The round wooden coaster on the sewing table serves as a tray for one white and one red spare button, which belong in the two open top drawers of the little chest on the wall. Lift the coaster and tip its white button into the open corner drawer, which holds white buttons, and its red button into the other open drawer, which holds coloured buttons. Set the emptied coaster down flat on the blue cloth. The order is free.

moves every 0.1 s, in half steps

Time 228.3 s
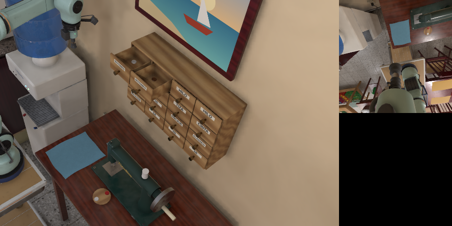C548 R433731538500600500568500427040e370689468

R497498499
R499504494
R503516486
R509534473
R514554458
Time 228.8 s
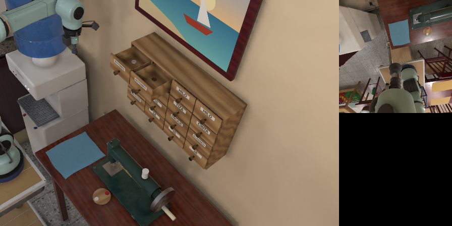C548 R434737534500600500568500427040e369689467

R520570448500502500500
R521580442500504500500
R523582441500508500500
R523582441500510500500
R522584440499512498500
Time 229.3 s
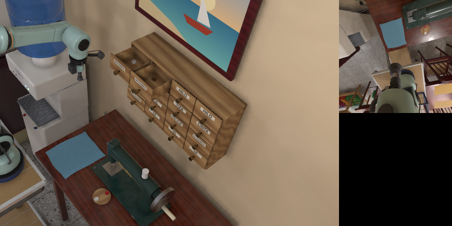C548 R441760518500600500563500422040e368688463

R522584440499514498500
R523582441500516500500
R523582441502516499500
R523582439502516499500
R522582440500516500500
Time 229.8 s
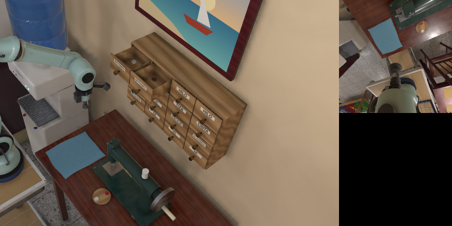C548 R448784501500600501551501414040e372689466

R523582441499516498500
R523582441499514498500
R523582441500514500500
R523582441500516500500
R523582441499516498500
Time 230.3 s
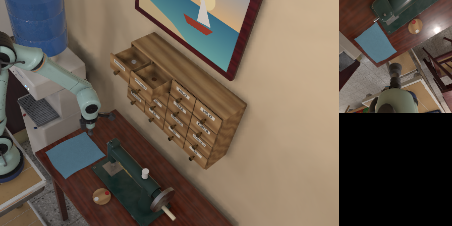C548 R455807485500600500537500407040e387692474

R523582441499516498500
R523582441500516500500
R523582441500516500500
R521584442500514500500
R520584445501514497500
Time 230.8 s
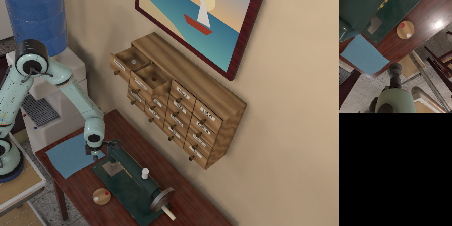C548 R462831469499600500523500403040e411701480

R520586445501512497500
R520588448500510500500
R517590455500506500500
R514592458
R511590465499502498500
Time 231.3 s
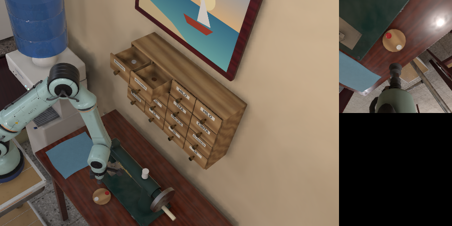C548 R467857456500600500517500401040e436719475

R509586473
R505568485
R500544493
R499522498
R498506501
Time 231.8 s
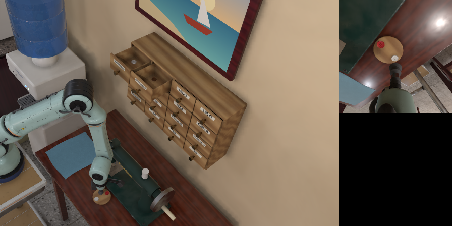C548 R469871453500600500516500401040e449732471

hold
R497498499
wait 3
R496494500
hold
hold
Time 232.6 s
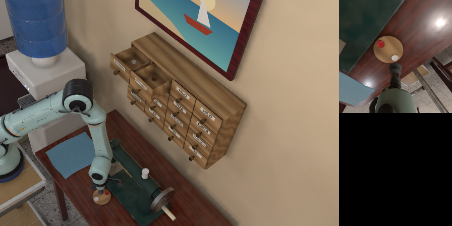C548 R468871453500600500516500401040e448732471

R497500499
R499508498
R502520496
R504542495
R505560492
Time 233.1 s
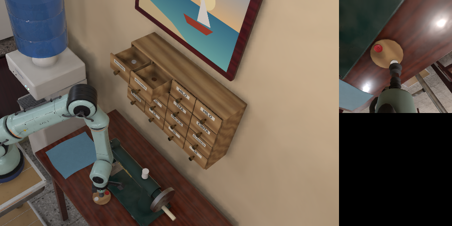C548 R469879452500600500517500401040e452737470

R505562492
R502554496502500499460
R500538500
R497522499500500500500
R497508499
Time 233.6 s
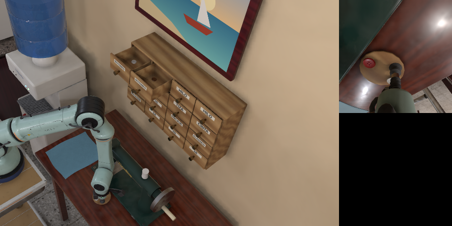C548 R470891452500600500517500401000e459749468

R497502499
hold
hold
hold
hold
R497488499
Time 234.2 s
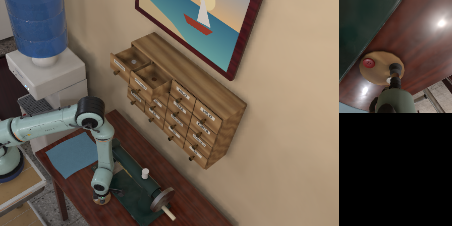C548 R470890452500600500516500401000e459750468

R497476499
R498456501
R498436504
R495416508
R494402509
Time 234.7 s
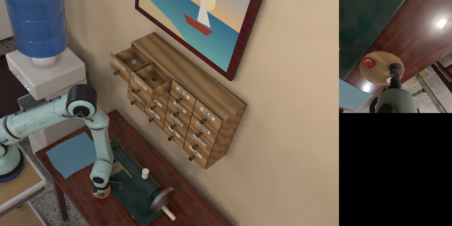C548 R469874453500600500517500401000e452737470

R492396510500498500500
R493394511
R492394514500498500500
R491394515500496500500
R491396515
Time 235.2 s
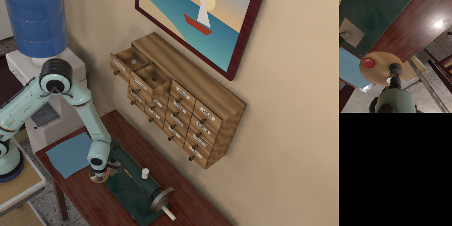C548 R468847456501600500519500402000e431713474

R491396515499496503500
R492396517499494503500
R492396517500494500500
R491396520500496500500
R494396520500496500500
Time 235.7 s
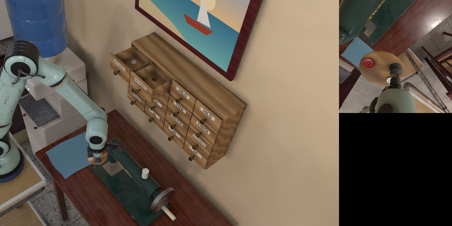C548 R465815462500600500523500403000e406698473

R496396521500496500500
R496396521500496500500
R498396523500496500500
R500396526500494500500
R501398528
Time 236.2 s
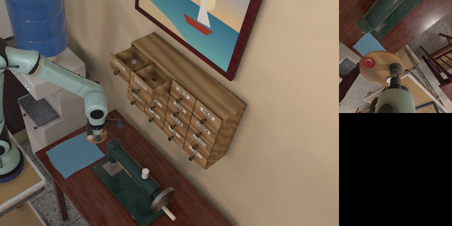C548 R465787468501600500528500404000e385690467

R501400528501496502500
R503398528501494502500
R506398529
R507400531500496500500
R508400532500496500500
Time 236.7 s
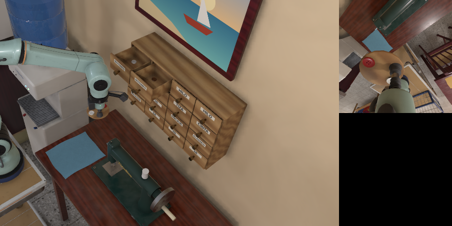C548 R467758477500600500532500405000e376689464

R509400534500496500500
R510402536502494499500
R514404538504494495500
R516406542506496494500
R522410547506496491500
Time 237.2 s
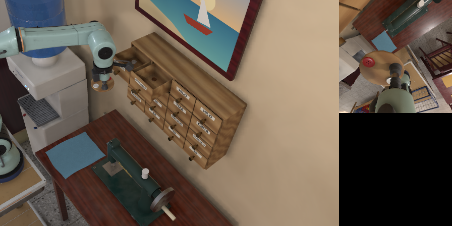C548 R471731488504600503536502407000e377689465

R528414553508496490500
R536426562510498489500
R543440570510498489500
R552462576508498490500
R559482581510498489500
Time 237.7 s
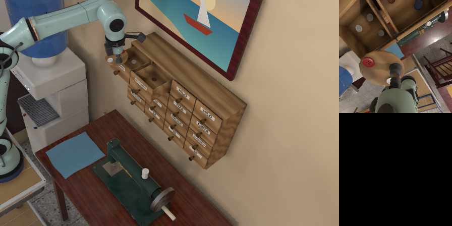C548 R483715507513599511538505408000e388692474

R563500583510500489500
R561510580508500490500
R553518566506500491500
R539522549
R524520532
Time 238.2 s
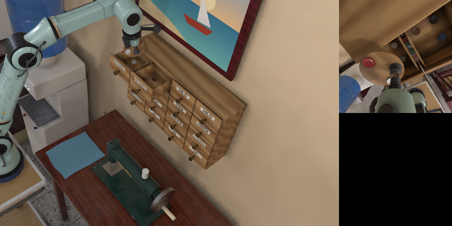C548 R497720525519597516539508408000e403699485

R513516518502500499500
R504506507
hold
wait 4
R499500498
hold
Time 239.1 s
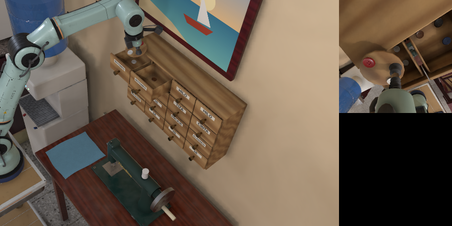C548 R498721527520597517539508408000e404700487

R499498498
hold
hold
R495500496505500492500
R494502494509500485500
R491502494515500479500
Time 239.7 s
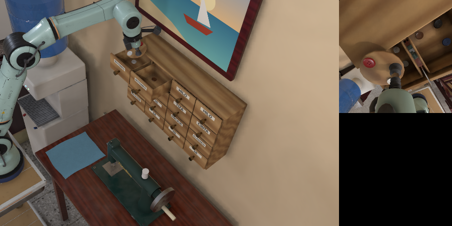C548 R498722526525595520539509409000e400698484

R497502499517500478500
R530492522511500484500
R561484545
R548492536
R515496512500500500500
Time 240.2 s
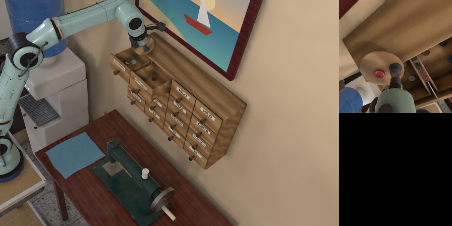C548 R507721532535590527541512409000e404700487

R497494499495500508500
R496498498490500513500
R497500499487500517500
R496500498487500517500
R498500497492500510500
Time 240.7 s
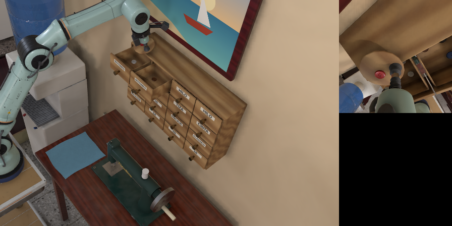C548 R506720532524595519539509409000e412705491

hold
hold
hold
R507498489
R519500474
R538500451
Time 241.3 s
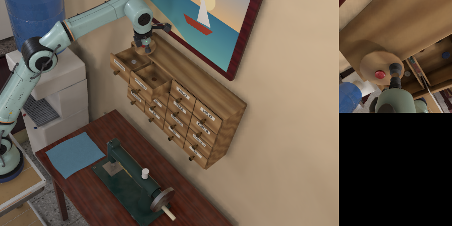C548 R508720529523596518539508408000e414706491

R551500431
R560504421502500499500
R560502418504500495500
R554502424510502487500
R546502437517502478500
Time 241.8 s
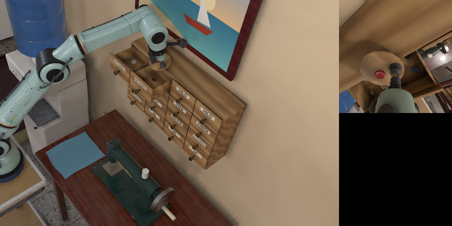C548 R524722509527594522539510409000e425711484

R525498464519500474500
R507496489519500474500
R497496499514500480500
R497498499509500488500
hold
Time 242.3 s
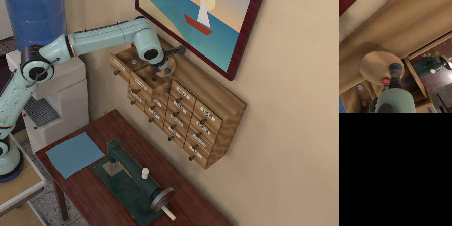C548 R528722504545582535542515410000e415703477

hold
hold
hold
hold
R498498504
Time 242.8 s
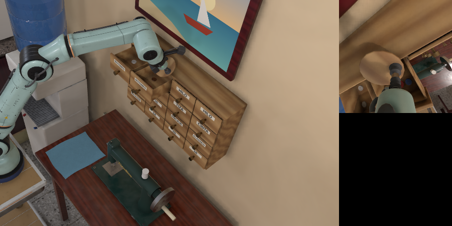C548 R528721504545582535542515411000e415703476

hold
hold
R498500501
hold
R497496499
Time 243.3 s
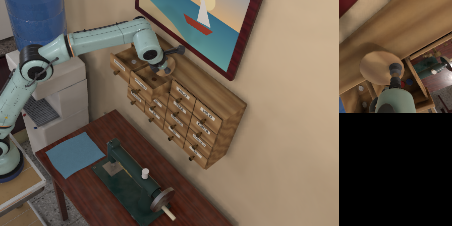C548 R527722505545582535542515411000e415703477

R490490495
R477482489
R453474477
R432474466498500504500
R417478460492500510500
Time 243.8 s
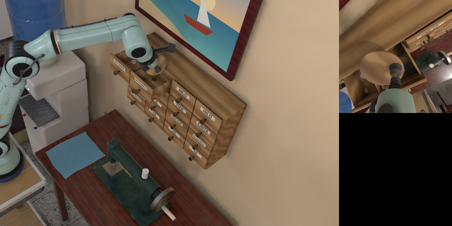C548 R516716499544583534542515410000e406698473

R407488456488500515500
R403496454484498519500
R405506455482496520500
R409522462480494521500
R411540470480492521500
